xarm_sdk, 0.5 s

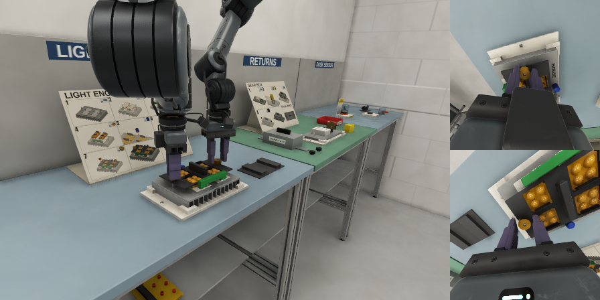R 211 -88 87, 0 0 -100, 34 94 0, 33. L 212 83 87, 0 0 -100, 90 -43 0, 24. Base. Camera -316 488 381, 62 -72 -32, -74 -67 5
right.set_servo_cartesian([211.4, -88.2, 87.1, 180.0, -0.1, 160.4])
right.set_gripper_position(301)
left.set_servo_cartesian([211.8, 83.1, 87.0, 179.9, 0.0, 64.5])
left.set_gripper_position(214)
base.move(0.0, 0.0, 0.0)

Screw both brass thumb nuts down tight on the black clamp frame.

right.set_servo_cartesian([211.7, -88.9, 87.0, 180.1, 0.0, 147.8])
right.set_gripper_position(3)
left.set_servo_cartesian([211.8, 83.1, 87.0, 180.0, -0.1, 52.0])
left.set_gripper_position(3)
